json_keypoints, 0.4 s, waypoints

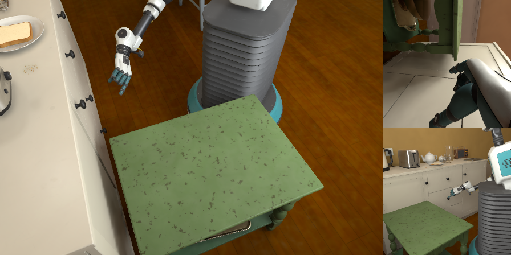R 494 -402 535, 72 -25 -64, 43 89 13, 72, tips 15 -12 123, 15 106 124, 7 43 75, -10 40 66, -21 39 59. Camera 1096 311 1383, -53 -29 -80, -48 88 0
{"arm": {"points": [407.1, -372.4, 612.1, 474.3, -443.4, 528.7, 513.5, -361.4, 540.9], "thumb": [15.1, -12.2, 122.9], "index": [14.9, 105.9, 123.6], "middle": [6.5, 43.2, 74.6], "ring": [-9.7, 40.0, 65.9], "little": [-21.1, 38.9, 59.5]}}

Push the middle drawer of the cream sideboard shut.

{"done": true}
